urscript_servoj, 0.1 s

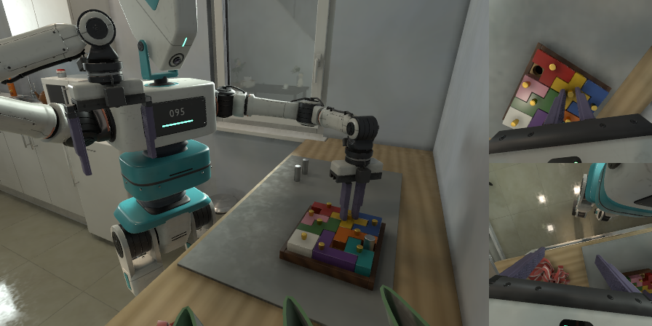R joints 130 55 -85 123 -49 107 -105, 285 -215 304, 0 0 -100, 0 100 0, 128. L joints 81 44 -77 75 82 -95 0, 554 303 72, 0 -1 -100, 50 86 -1, 24. Torso joints 392. Base. Camera 908 -395 537, -70 60 -38, 65 76 -1
servoj([2.2656, 0.9653, -1.4901, 2.1445, -0.8575, 1.8689, -1.8326]) # right
rq_move(0) # right
servoj([1.4159, 0.7602, -1.3352, 1.3114, 1.4389, -1.6591, 0.0061]) # left
rq_move(206) # left
set_torso([0.392])
set_base([0.000, 0.000, 0.0000])

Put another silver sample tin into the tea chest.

servoj([1.4246, 0.7630, -1.3305, 1.3180, 1.4430, -1.6718, 0.0098]) # left
set_base([0.000, 0.000, -0.0003])
